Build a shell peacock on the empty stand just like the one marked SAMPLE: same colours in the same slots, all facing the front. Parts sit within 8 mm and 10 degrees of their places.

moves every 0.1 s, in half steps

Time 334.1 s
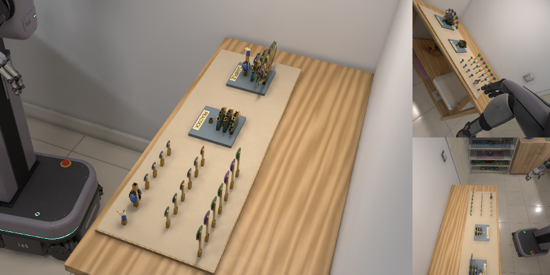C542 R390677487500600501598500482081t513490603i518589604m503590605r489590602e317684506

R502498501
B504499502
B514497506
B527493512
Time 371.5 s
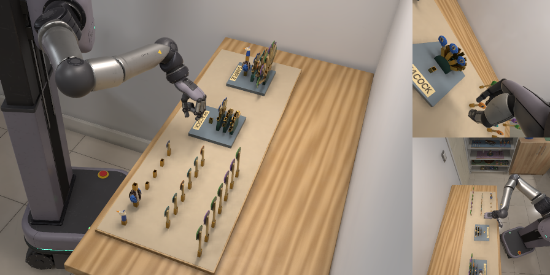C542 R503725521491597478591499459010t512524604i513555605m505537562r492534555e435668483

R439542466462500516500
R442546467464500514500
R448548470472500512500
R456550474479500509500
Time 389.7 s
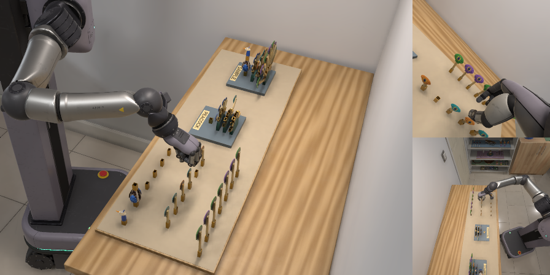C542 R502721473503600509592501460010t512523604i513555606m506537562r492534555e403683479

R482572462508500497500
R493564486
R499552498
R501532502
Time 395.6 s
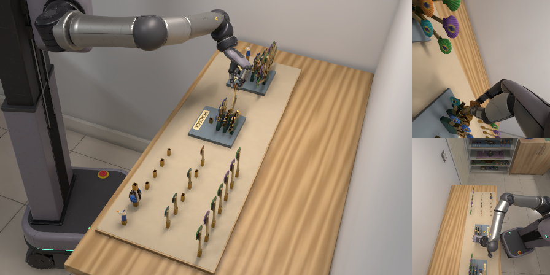C542 R538720554485591462592499460000t513529604i514545606m506538553r492536547e475660524

Rr500499502
Rt502512496i502488495
hold
Rr500499501
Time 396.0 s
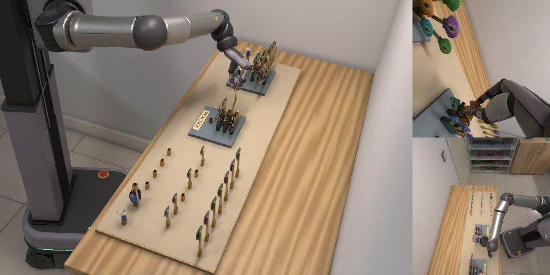C542 R538720554485591462592499460000t513529605i514545606m506538553r492535549e475660524

hold
Rr500499501
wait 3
R497502499
R498504497
R497506495
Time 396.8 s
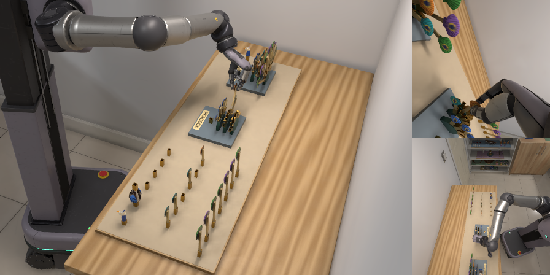C542 R537721554485591462592499460000t513529604i514545606m506538553r492534550e475660524

R497508495
R496510493
R494514492
R493516490
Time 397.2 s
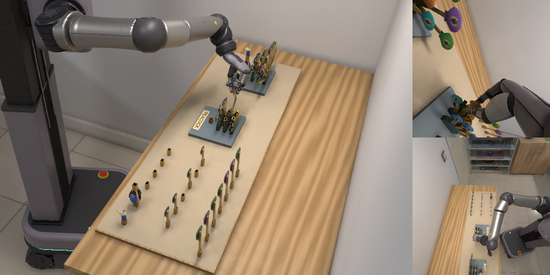C542 R537723552485591462592499460000t513529604i514545606m506538553r492534550e474660523

R493518490
R494518492
R496516493
R495510496
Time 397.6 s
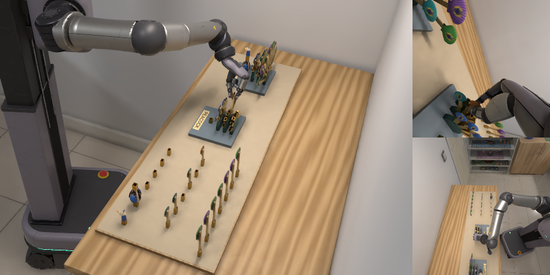C542 R536727550485591462592499460000t513529604i514545606m506538553r492534550e474662521

hold
hold
hold
R498500501t501509497i501491497r500499500
Rt500503499i500497499
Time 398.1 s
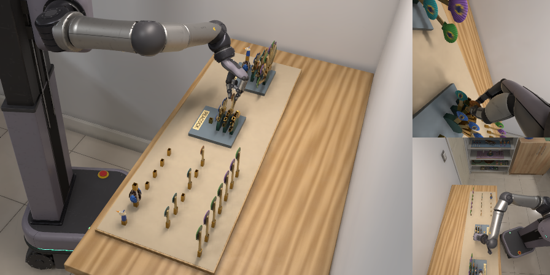C542 R536727550485591462592499460000t513529604i514546606m506538553r492534550e474662521

Rt500499500i500501500r500501500
Rt500498500i500502500r500501500
R498498501t500497500i500503500
R499494503t500496500i499504500
R502480511t500494500i499507500m500498503r500499503
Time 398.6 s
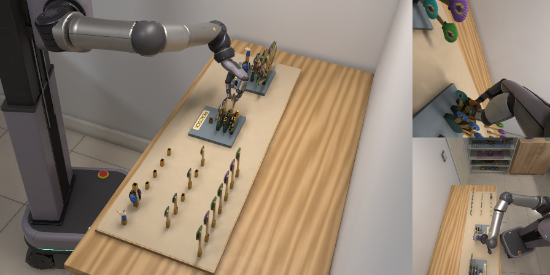C542 R536727550485591462592499460005t513526605i513549606m506538553r492534550e474662521

R502468513t500498500m500499503r500499504e502494506
R494464494502500499500m500499506r500500504
R482468466503500498500r500500503
R467474428509502496500
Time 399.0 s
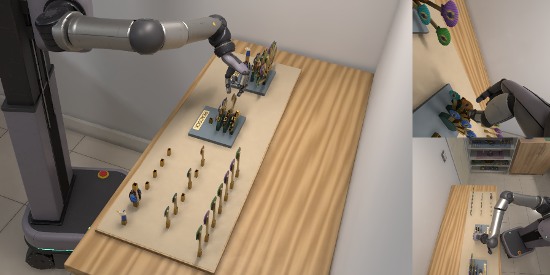C542 R535722549485592463592499460009t513523605i513555606m506536559r492534554e472660518

R453484401516500494500m500500502e428494392
R445490385519500492500i500500499m500500502e410510380
R443496379519500492500
R443500379519500492500m500500502
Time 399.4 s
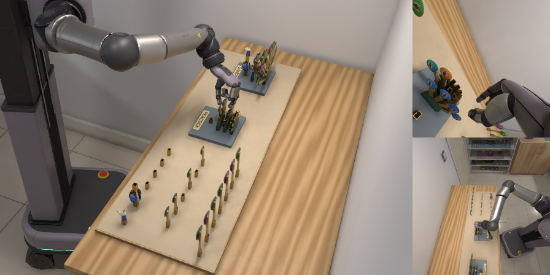C542 R527720529489596473592499460009t513524605i513555605m506536561r492534555e457660498

R443502379519500492500
R443504379519500492500
R445508378519500492500
R445512378522500493500
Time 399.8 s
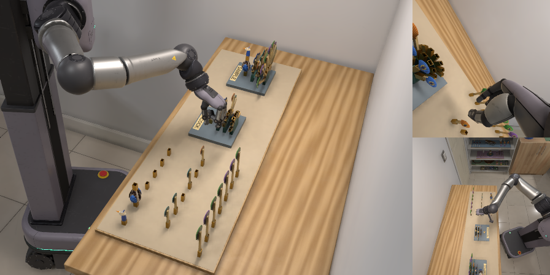C542 R517721507494599485592499460009t513524605i513555605m506536562r492534555e434667483

R445518378522500493500
R446524382519500492500
R450530389517500493500
R460542411511502495500
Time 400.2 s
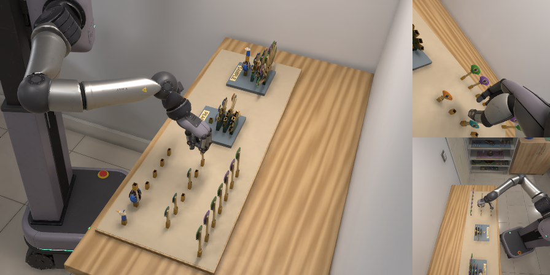C542 R507725486499600498592500460009t513524605i513555605m506536562r492534555e413677479

R471552435508502497500
R484556465
R494550487
R497532499
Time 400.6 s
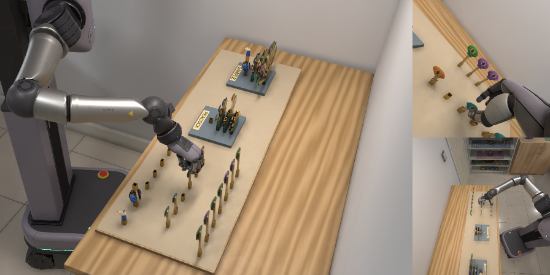C542 R504735477500600502591501460009t513524605i513555605m506536562r492534555e407681479

hold
hold
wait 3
R501498502
R504498502
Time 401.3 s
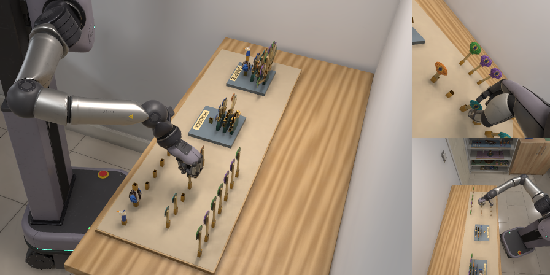C542 R503737477500600502591500459009t513524605i513555605m506536562r492534555e408681479

hold
hold
hold
Rt500504500i500497500
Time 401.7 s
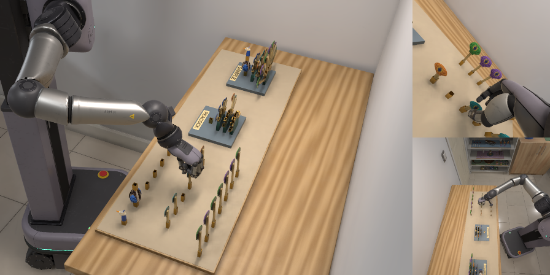C542 R504737477500600502591500459009t513524605i513555605m506536562r492534555e408680479

Rt500505500i500496500
Rt500505500
Rt500505500i501496500
Rt500505500i501496500
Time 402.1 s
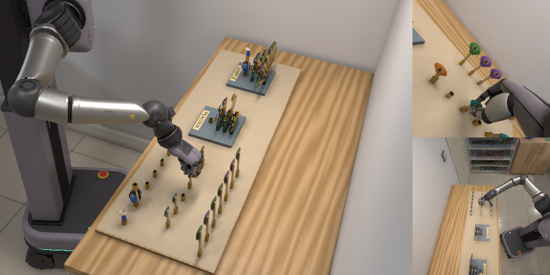C542 R504737477500600502591500459001t513530605i513550605m506536562r492534555e408680479

Rt499505500i500496500
Rt500501500i500499500
Rt500505498i500496498
Rt501509497i501492497m500500498r500500498
Rt501512495i502490496m500500497
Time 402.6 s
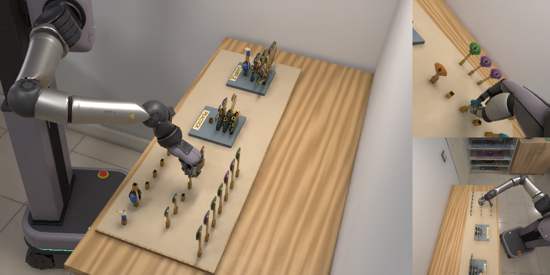C542 R504737477500600502591500459000t513532605i513549605m506536561r492534554e408680479

R499496503t501511496r500500497
R499484503i502490497m500500497
R501466504m500500497r500500498
R503446508r500500498
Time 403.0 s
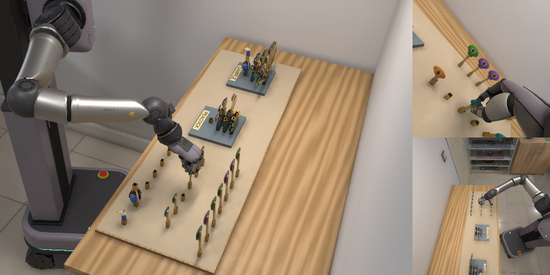C542 R504733477500600502591500459000t513532604i514549605m506536558r492534551e408680479

R507430517497500499500m500500497r500500498
R519426543496500501500
R531432571492500503500i501490496m500500497r500500498
R542444592492500503500
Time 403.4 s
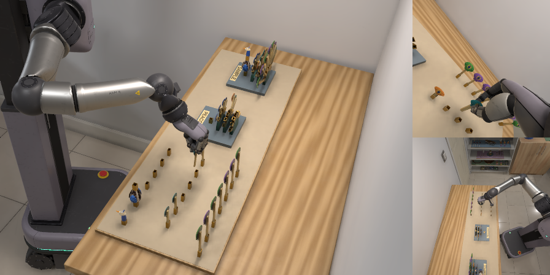C542 R508720486500600499591500459000t513532604i514548605m506536554r492534549e411678479

R546456604492500506500
R547464610492500506500t502511496m500501499r500501499
R548470612491500504500e595454520
R549476614492500503500e600454532
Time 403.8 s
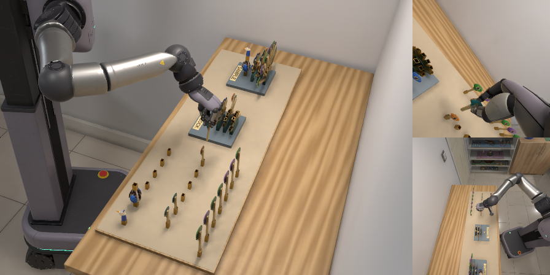C542 R515715503497600494591500459000t513532604i513548605m506537553r492534548e427669481

R549482614492500503500e602456540
R549484614492500503500r500501499
R548490615492500503500
R547492613492500503500
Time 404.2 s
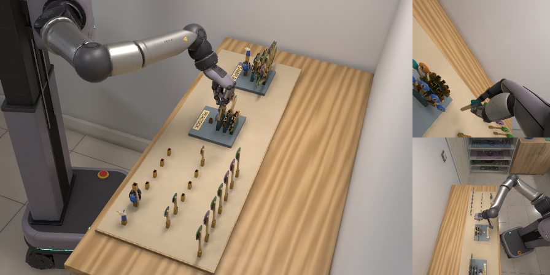C542 R525712525495599488591500459000t513532604i513549605m506537553r492535547e446661490

R546496609492500503500
R541502598494498502500e578484573
R534510583496498501500e561494563
R523518557e541504543
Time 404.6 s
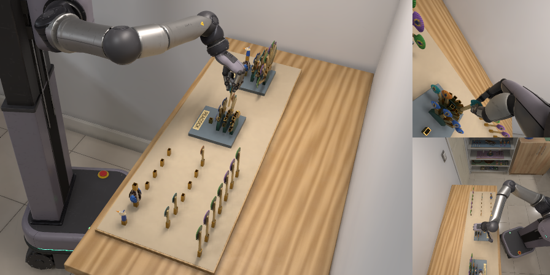C542 R533713542493599484591500460000t513532604i513549605m506537553r492535547e461657503

R511524531e527512525
R503520512e512510511
hold
hold
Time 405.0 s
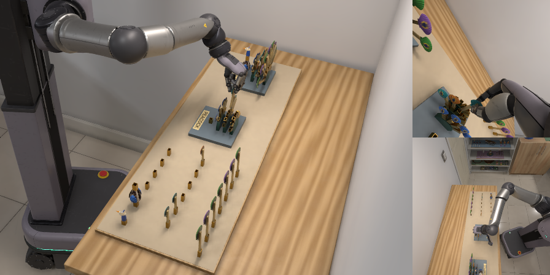C542 R534716545494599484592500460000t513532604i513549605m506537553r492535547e464658506

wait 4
R497496502
hold
R497498502498502501500
hold
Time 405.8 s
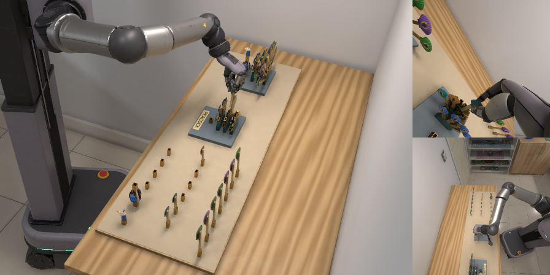C542 R534716544493598484591500459000t513532604i513549605m506537553r492535547e464658506

hold
hold
Rt502510496r499499502
hold
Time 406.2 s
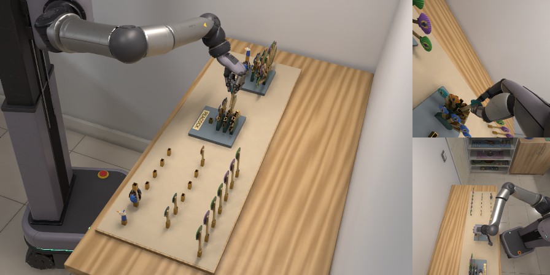C542 R534716544493598484591500459000t513532604i514548605m506537553r491535548e464658506

Rr500499502
hold
Rr500499501
Rt501511497r500499501
hold
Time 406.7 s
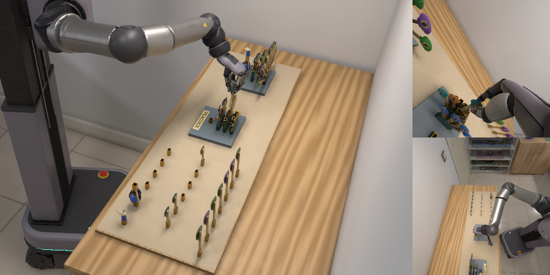C542 R534716544493598484591500459000t513532604i514548605m506537553r491534550e464658506

hold
hold
R498500501
R497504499
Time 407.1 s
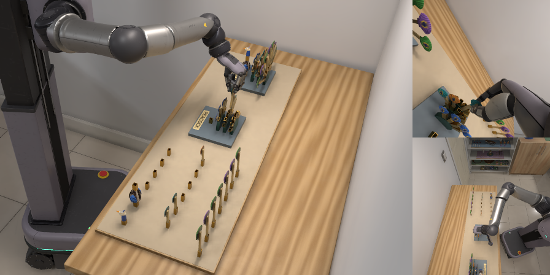C542 R534716544493598484591500459000t513532605i514548605m506537553r491533550e464658506

R497508499
R497510499
R497512499
R497514499
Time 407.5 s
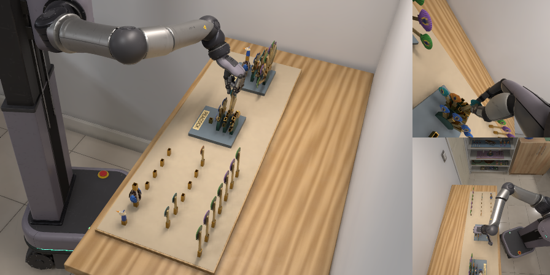C542 R533718544493598484591500459000t513532605i514548605m506537553r491533550e464658506

R496520498
R496522498
R496522498
R499518498
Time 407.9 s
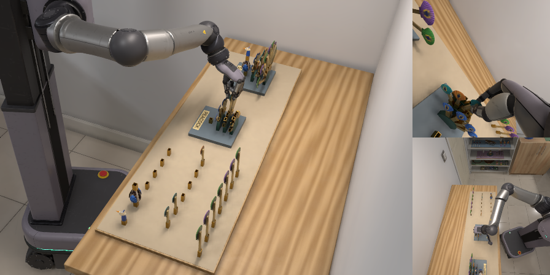C542 R533722543493598484591500459000t513532605i514548605m506537553r491533550e464660506

hold
R498504501
hold
hold
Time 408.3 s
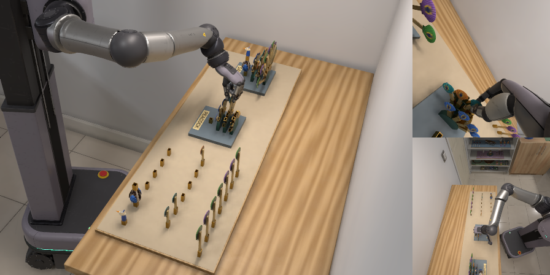C542 R533724543493598484591500459000t513532605i514548605m506537553r491533550e464660506

hold
R498500501t501506498i501495498
Rt499500500i500499500
Rt500498500i500501500
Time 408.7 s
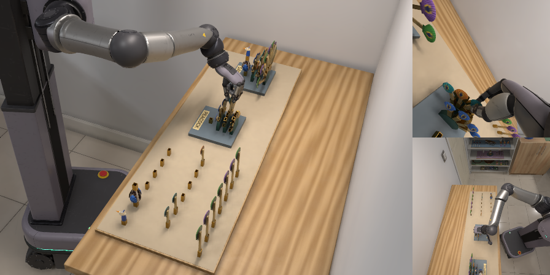C542 R533724543493598484591500459000t513531605i514549605m506537553r491533550e464660505

Rt500497500i500503500
R499498503t501496500i500504500
R499494503t500494500i499505500m500500502r500500501
R500480507i499503500m500498503r500500503
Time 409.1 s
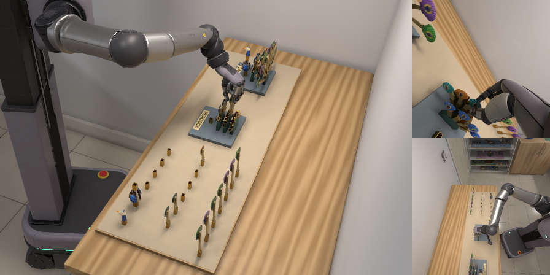C542 R533724543493598484591500459006t513527605i513553605m506537553r491533550e464660506

R498466504m500499505r500500504
R489468483
R477480455r500501502e466504460
R465492422498500501500m499500502
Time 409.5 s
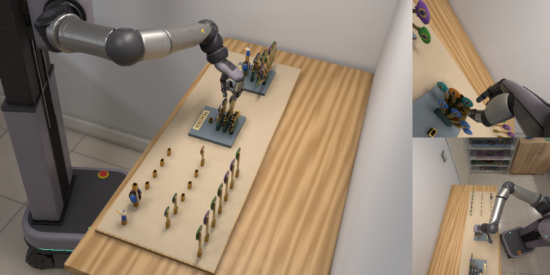C542 R532719540493598484591500459009t513524605i513555605m506536558r491533554e461659503

R455500400r500500501
R450504389496500501500m500500502
R447508384m500500502
R447510384496500501500
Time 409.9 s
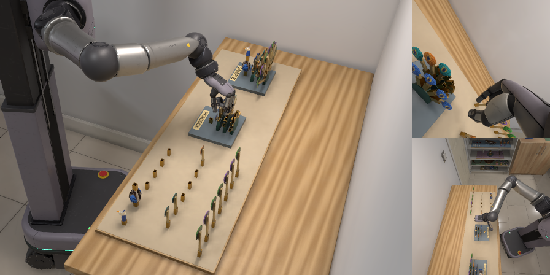C542 R523720520493598482591499459009t513524605i513555605m505536560r491533555e447662490

R446510382497500502500m500500502
R446512382495498503500
R447512381m500501501
R447514381496500501500
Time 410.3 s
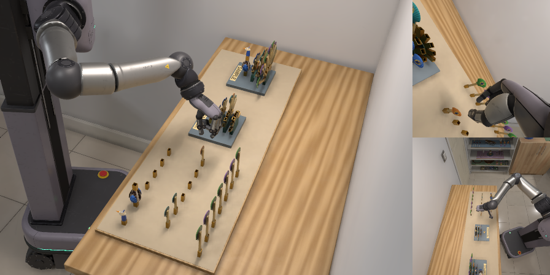C542 R515722501492598480592499460009t513524605i513555605m505536562r491533555e429669481

R447516381496500501500
R446516382494500502500
R447518384
R449520385496502501500
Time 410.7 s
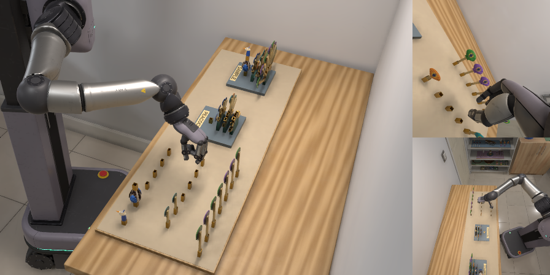C542 R504725476491597478592499460009t513524605i513555605m505536562r491533555e412678479

R452524392497502502500
R461528409497500502500e459516503
R468534430
R481542457
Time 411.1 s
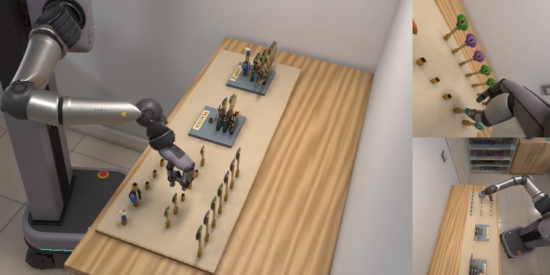C542 R497730460490597477592499460009t513524605i513555605m505536562r491533555e404682479

R491542479
R497530495
hold
hold
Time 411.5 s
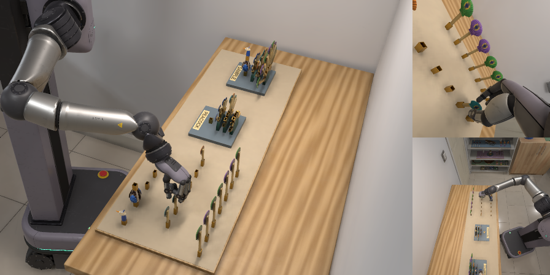C542 R495736455490597476592499460009t513524605i513555605m505536562r491533555e403683479

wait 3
R501498502
R503500501
hold
hold
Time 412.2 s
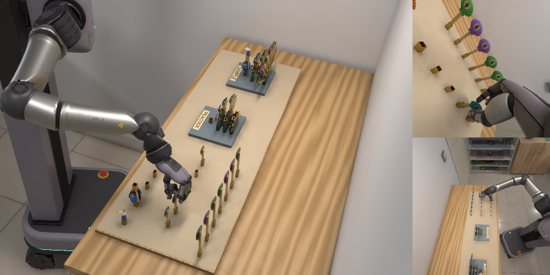C542 R495737455490597476592499460009t513524605i513555605m505536562r491533555e404683479

hold
R499498503t499505500i500497500
Rt500506500i501496501
hold
Rt500506500i500495500
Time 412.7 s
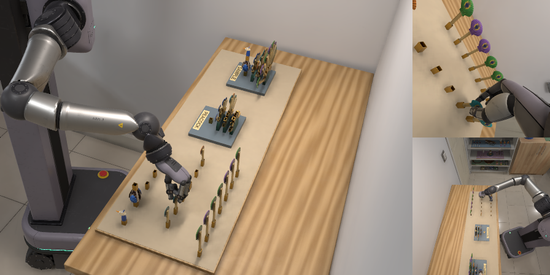C542 R495737455490597476592499460003t513529605i513552606m505536562r491533555e404683479

Rt500505500i501493500
Rt500505500i501493500
Rt501504498i501495498
Rt501508497i501492496m500500499r500501499
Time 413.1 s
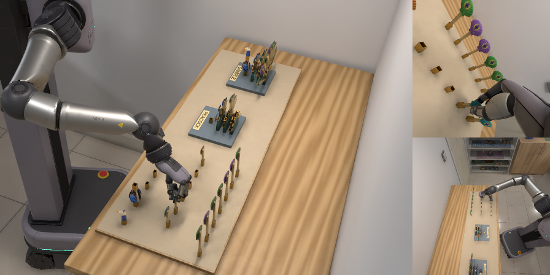C542 R495736455490597476592499460000t512530605i514547607m505537562r491533555e404683479

Rt502513495i502489495m500500497r500500497
Rt502514495
R501496502t502515495i502487495m500500497r500500498
R501484502m500500497r500500498
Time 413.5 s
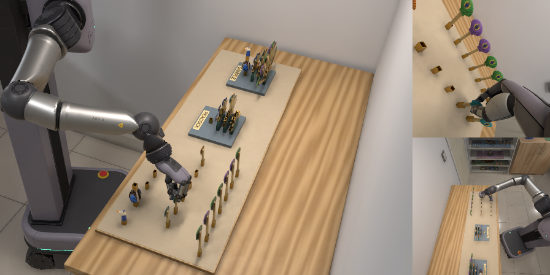C542 R495736455490597476592499460000t513532605i514548606m505537559r491534552e404683479

R502466503t501513496r500500498
R504448509
R507440522m500500497r500500498
R519442547502500499500
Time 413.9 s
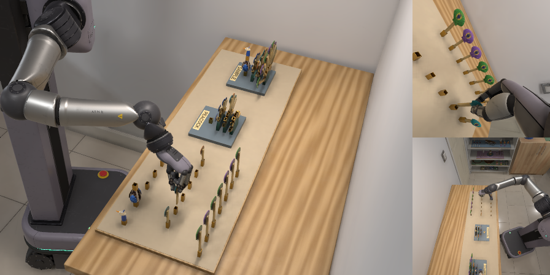C542 R496728457490597476592499460000t512532605i514548606m505537555r491534550e403683479

R532450573503500498500t503513495r500501498
R541458593506500498500m500501498r500501498
R546464604508500497500
R546470609508500497500
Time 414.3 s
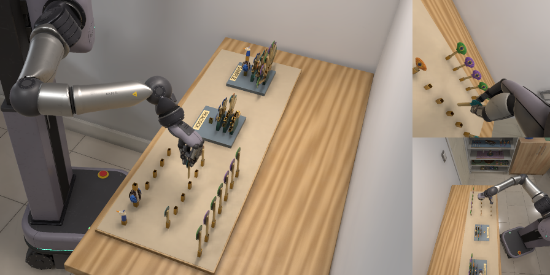C542 R502721472492597479592499460000t513532605i514548606m505538553r491535548e410679479

R547472610508500497500r500501499
R547476610508500497500
R548476612508500497500
R548480612509500496500
